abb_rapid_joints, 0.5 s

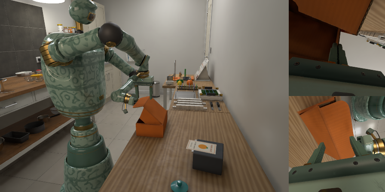R joints 112 12 -119 101 122 -68 14, 425 -13 202, 0 8 -100, -100 8 1, 69. L joints 55 25 -112 114 14 -131 164, 426 93 121, 97 7 -23, -11 99 -13, 2. Torso joints 362. Base. Camera 651 -992 500, -22 94 -28, 98 22 -3
T_ROB_R: MoveAbsJ [112.1,12.2,-119.0,100.8,121.8,-68.1,14.5], vmax, fine, tool0;
T_ROB_R: g_MoveTo 69.5;
T_ROB_L: MoveAbsJ [54.9,24.9,-111.6,114.5,13.7,-130.7,163.5], vmax, fine, tool0;
T_ROB_L: g_MoveTo 1.8;
Set_torso [362.4];
Set_base [0.0,0.0,0.0];

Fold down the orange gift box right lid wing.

T_ROB_R: MoveAbsJ [103.0,1.8,-116.7,79.0,139.0,-82.4,1.9], vmax, fine, tool0;
T_ROB_L: MoveAbsJ [55.1,25.1,-111.7,114.7,13.7,-130.3,163.7], vmax, fine, tool0;
T_ROB_L: g_MoveTo 0.0;
Set_base [0.1,0.1,0.0];
